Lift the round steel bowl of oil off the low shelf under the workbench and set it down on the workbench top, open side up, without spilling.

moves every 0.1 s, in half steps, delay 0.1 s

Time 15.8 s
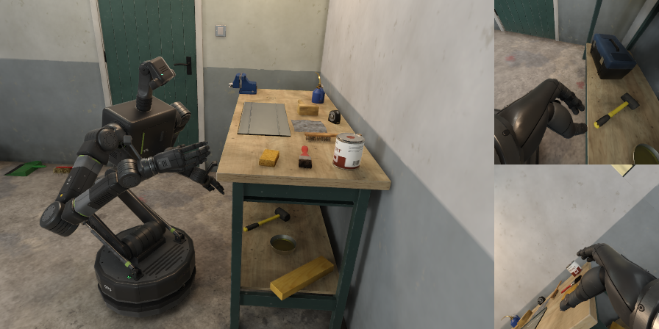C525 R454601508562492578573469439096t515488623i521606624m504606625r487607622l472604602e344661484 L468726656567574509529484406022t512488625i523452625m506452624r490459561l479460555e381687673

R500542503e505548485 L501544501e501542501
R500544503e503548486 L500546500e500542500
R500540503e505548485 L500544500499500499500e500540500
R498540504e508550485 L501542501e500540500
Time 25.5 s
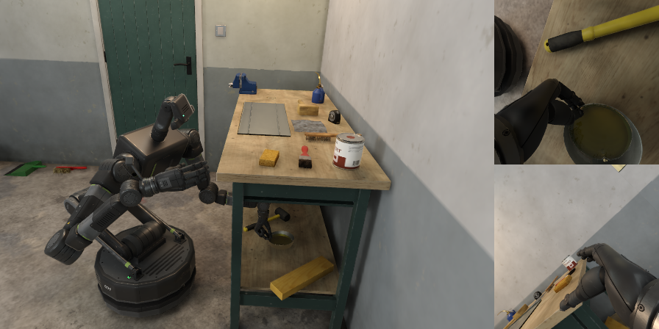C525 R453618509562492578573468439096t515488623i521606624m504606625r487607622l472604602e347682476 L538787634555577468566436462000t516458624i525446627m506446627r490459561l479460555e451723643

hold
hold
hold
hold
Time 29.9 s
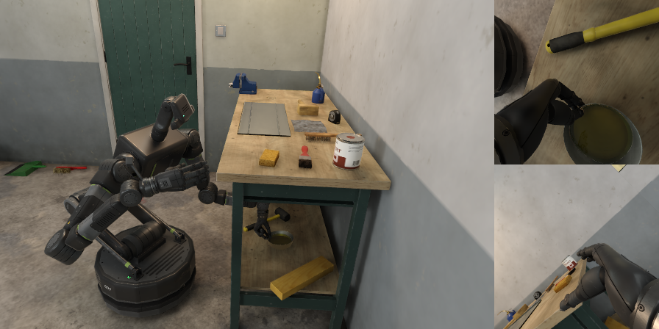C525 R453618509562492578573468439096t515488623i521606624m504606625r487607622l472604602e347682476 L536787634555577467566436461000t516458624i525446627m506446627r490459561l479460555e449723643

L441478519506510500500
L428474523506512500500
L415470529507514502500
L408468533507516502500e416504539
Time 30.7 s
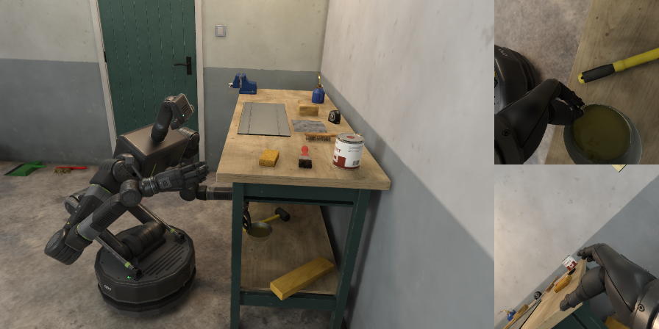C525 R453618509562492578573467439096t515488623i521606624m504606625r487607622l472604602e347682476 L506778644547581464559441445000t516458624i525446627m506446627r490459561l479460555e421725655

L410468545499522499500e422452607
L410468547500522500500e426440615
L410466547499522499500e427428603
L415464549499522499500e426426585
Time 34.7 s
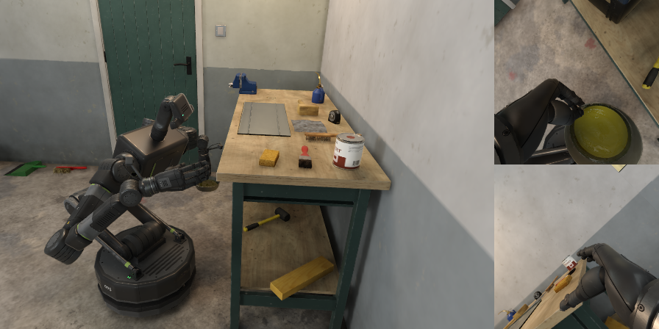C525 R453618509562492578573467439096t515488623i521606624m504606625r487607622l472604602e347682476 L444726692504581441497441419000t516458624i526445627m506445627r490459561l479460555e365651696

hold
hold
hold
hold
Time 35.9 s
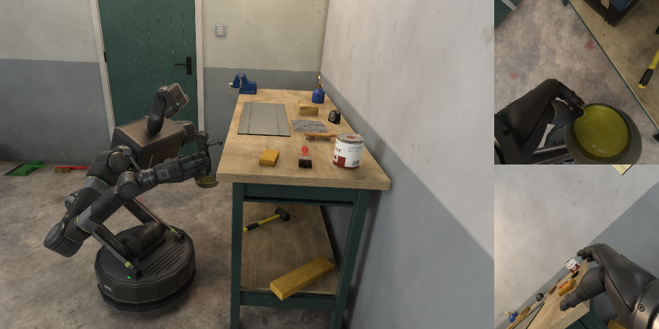C525 R452609510562492578572466440096t515488623i521606624m504606625r487607622l472604602e347675478 L444718692505580441496441420000t517457624i526445627m506445627r490459561l479460555e363647699

R500438500e500442511 L501438501e496470522
R500440500499500499500e500442511 L501440499e496470522
R500452500e497450514 L500450500e496474520
R501458499e495454515 L500456500e496478517
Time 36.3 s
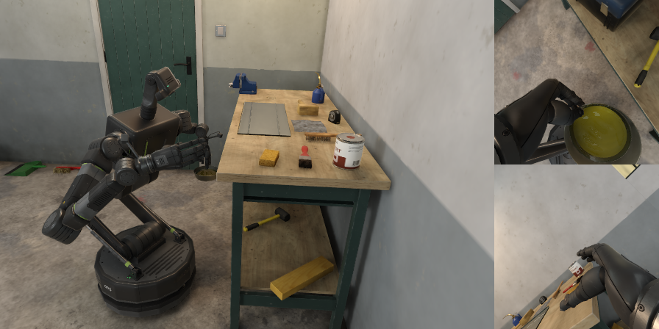C525 R451597510561492579572466440096t515488623i521606624m504606625r487607622l472604602e347663481 L444707692505580440496440420000t517457624i526445627m506445627r490459561l479460555e362642704

R501456499e497452514 L500454500e498476515
R501452499e498452513 L500452500e498474515
R501456499e497454514 L501454499e499476514
R501456499e497454514 L503452500e499476514
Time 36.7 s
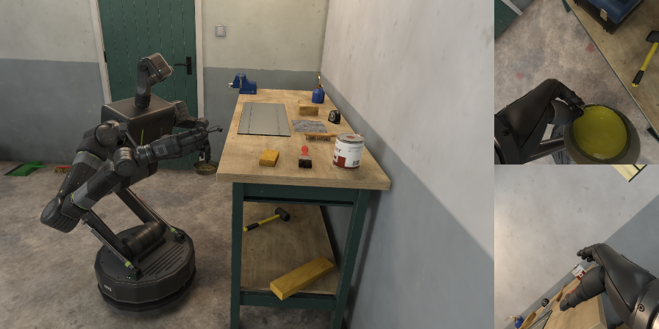C525 R451588510561491579572466440096t515488623i521606624m504606625r487607622l472604602e346654484 L444698692505580440496440420000t517457624i526444627m506445627r490459561l479460555e362637707

R501458499e497454514 L503454500e500474511
R503454500e500454511 L500452500e500474511
R501454499e500454511 L500454500e498474510
R501456499e500454511 L500454500e500474508
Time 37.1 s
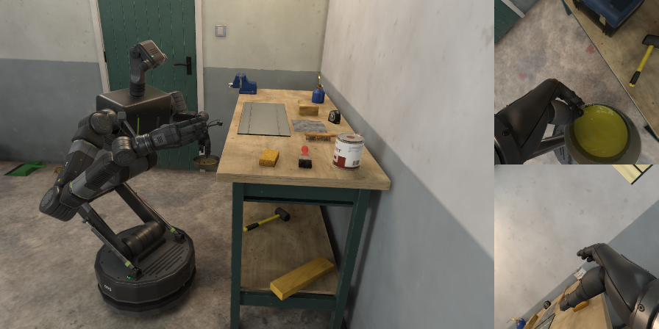C525 R451580510561492579572466440096t515488623i521606624m504606625r487607622l472604602e346645486 L444689692505580440496440420000t517457624i526444627m506445627r490459561l479460555e362632710

R503460497e497456511 L500456500e500474508
R504460499e498456510 L501456499e501474507
R503460497501500501500e498456510 L503456500e501474507
R503460497e498456510 L503456500e503472506
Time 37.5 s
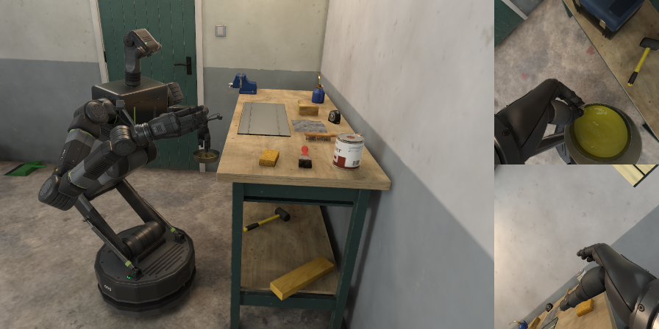C525 R451571510561492579572465440096t515488623i521606624m504606625r487607622l472604602e346636488 L444680692505580440497440420000t517457624i526445627m506445627r490459561l479460555e362627712

R503454497e500452508 L501450499e503470506
R504456499e500454508 L501452499e501470504
R503456497e500454508 L501452499e501470504
R503458497e498456510 L501456499e501470501
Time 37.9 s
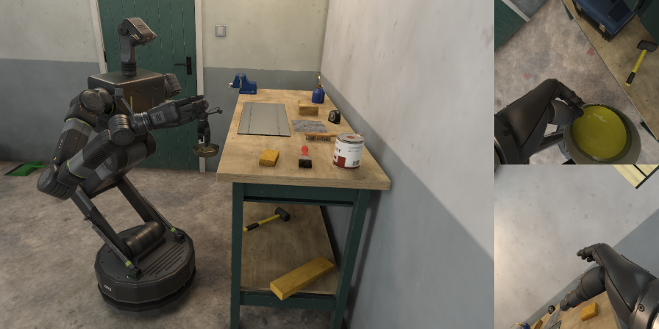C525 R451562510561491579572466440096t515488623i521606624m504606625r487607622l472604602e346627490 L444671692505580440497440420000t517457624i526445627m506445627r490459561l479460555e363622713

R503456497e500454508 L501452499e501468501
R504456499e498454507 L501452499e501468501
R504456499e500454506 L500452500e501468501
R503458497e500454506 L500454500e501470499
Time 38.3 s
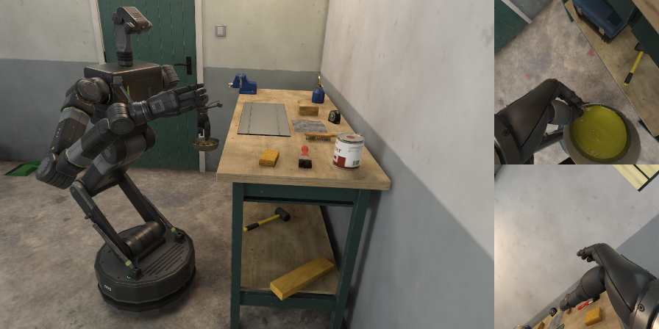C525 R452554510561491579572466440096t515488623i521606624m504606625r487607622l472604602e346618492 L444662692505580440496440420000t517457624i526444627m506445627r490459561l479460555e363616713

R503458497e498456507 L500456500e501470499
R503460497501500501500e498458507 L501458499e501470499
R503458497e500456506 L501456499e503468497
R503458497e498456504 L501454499501500501500e503468497
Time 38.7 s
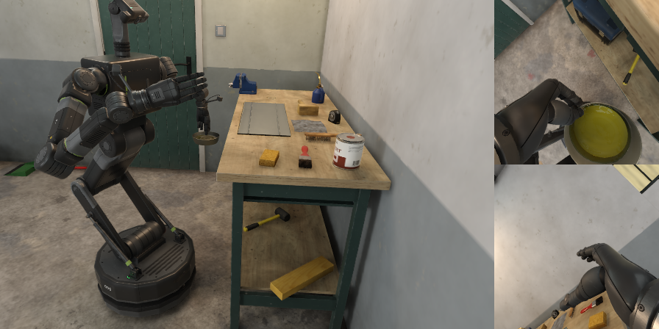C525 R452545510561491579572466440096t515488623i521606624m504606625r487607622l472604602e346609493 L444654692505580440497440420000t517457624i526444627m506445627r490459561l479460555e363609713

R503458497e498454504 L500454500e502468496
R503458497e498454504 L501454499e500468494
R503460497e498456504 L501456499e500468492
R501464499e497460506 L501460499e499470490
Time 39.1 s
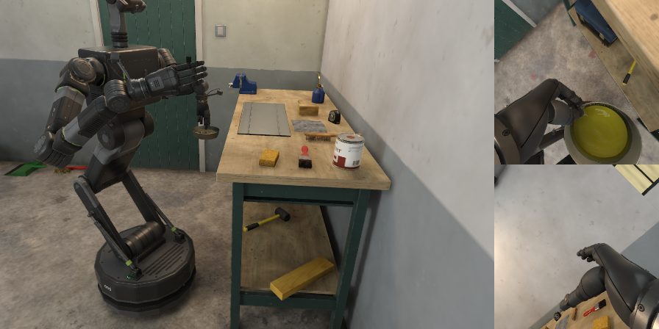C525 R452537509561491579573467440096t515488623i521606624m504606625r487607622l472604602e346601494 L444645692504581441497441419000t517457624i526445627m506445627r490459561l479460555e364603712

R501470499e495464507 L500466500e498470489
R503476497e497472506 L500474500e498480489
R503484497e500482503 L501482499e500492489
Re500494500 Le502504490
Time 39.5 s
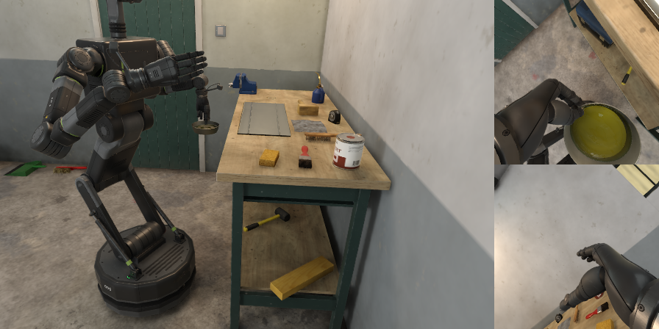C525 R452531509561491579573467440096t515488623i521606624m504606625r487607622l472604602e345593495 L444639692504581441497441419000t517457624i526444627m506445627r490459561l479460555e364598710

hold
hold
hold
hold
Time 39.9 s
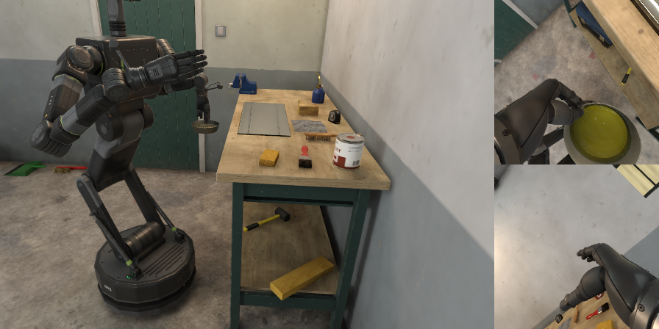C525 R452530509561491579573467440096t515488623i521606624m504606625r487607622l472604602e345593495 L444638692504581441497441419000t517457624i526444627m506445627r490459561l479460555e364598709

hold
hold
hold
hold
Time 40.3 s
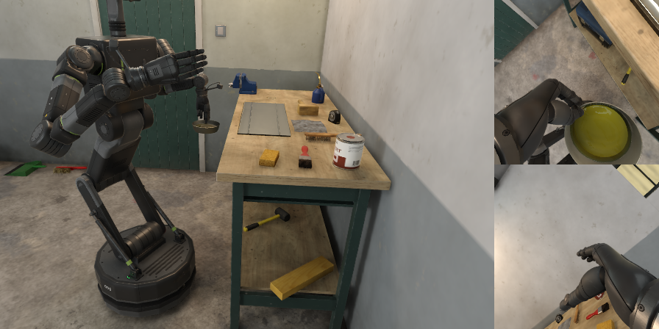C525 R452530509561491579573467440096t515488623i521606624m504606625r487607622l472604602e345593495 L444638692504581441497441419000t517457624i526444627m506445627r490459561l479460555e364598709

hold
hold
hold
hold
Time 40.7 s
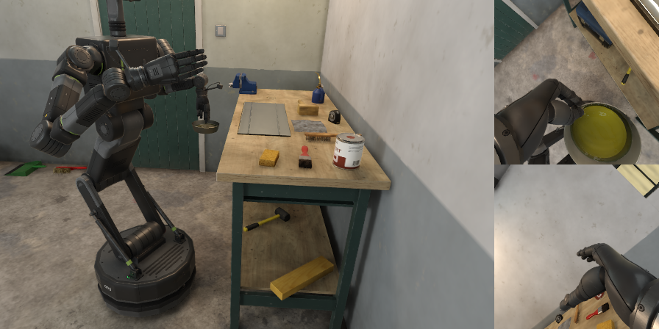C525 R452530509561491579573467440096t515488623i521606624m504606625r487607622l472604602e345593495 L444638692504581441497441419000t517457624i526444627m506445627r490459561l479460555e364598709

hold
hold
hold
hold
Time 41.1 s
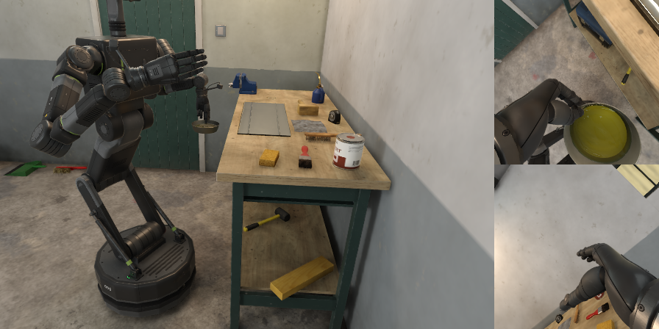C525 R452530509561491579573467440096t515488623i521606624m504606625r487607622l472604602e345593495 L444638692504581441497441419000t517457624i526444627m506445627r490459561l479460555e364598709

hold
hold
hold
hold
